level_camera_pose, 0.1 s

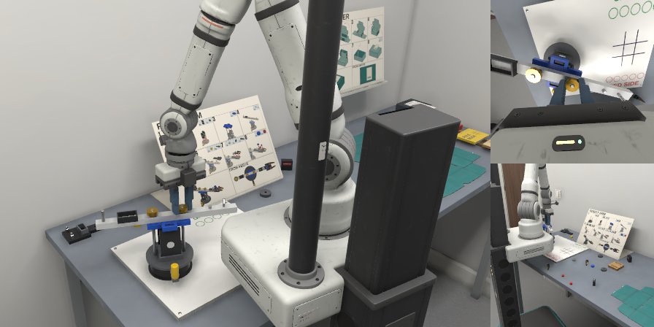R -138 640 1022, 0 100 -1, 80 1 60, 25. Base. Camera 827, 1 45 89, 100 -2 0
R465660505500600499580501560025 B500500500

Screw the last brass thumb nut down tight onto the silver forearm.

R466660505500600499581501558000
